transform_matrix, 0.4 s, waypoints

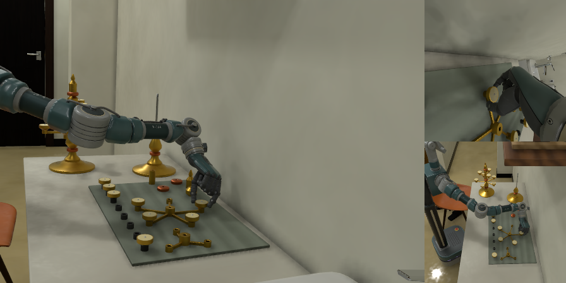R 460 -671 42, -37 -4 -93, 12 -99 0, 25, tips 15 19 124, 15 72 126, 7 45 63, -10 42 56, -22 42 51. Base. Camera -601 -1403 495, 81 55 -20, 57 -82 7
matrix: 0.922 0.117 -0.368 0.460 0.110 -0.993 -0.040 -0.671 -0.370 -0.004 -0.929 0.042; gripper: 0.025; thumb: 0.015 0.019 0.124; index: 0.015 0.072 0.126; middle: 0.007 0.045 0.063; ring: -0.010 0.042 0.056; little: -0.022 0.042 0.051
base: 0.000 0.000 0.000

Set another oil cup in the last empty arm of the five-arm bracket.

matrix: 0.923 0.116 -0.367 0.449 0.109 -0.993 -0.039 -0.654 -0.370 -0.004 -0.929 0.072; gripper: 0.040; thumb: 0.015 0.008 0.124; index: 0.015 0.085 0.126; middle: 0.007 0.043 0.070; ring: -0.010 0.041 0.060; little: -0.022 0.041 0.054
